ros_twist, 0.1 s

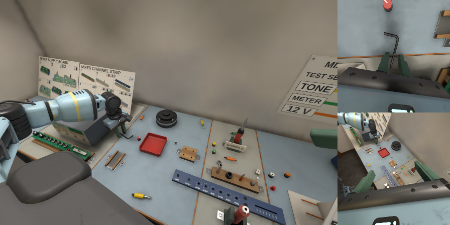R 384 -76 446, 40 69 -61, 92 -29 27, 110. L 455 509 12, -1 -3 -100, -99 11 1, 25. Base. Head 30 38. Camera 162 43 538, 68 39 -62, 50 -87 0

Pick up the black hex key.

right_twist: {linear: {x: 0.000, y: 0.000, z: 0.000}, angular: {x: 0.00, y: 0.00, z: 0.00}}
right_gripper: {position: 0.110}
left_twist: {linear: {x: 0.000, y: 0.000, z: 0.000}, angular: {x: 0.00, y: 0.00, z: 0.00}}
left_gripper: {position: 0.026}
cmd_vel: {linear: {x: 0.000, y: 0.000}, angular: {z: 0.00}}
head: {pan: 0.00, tilt: 0.00}
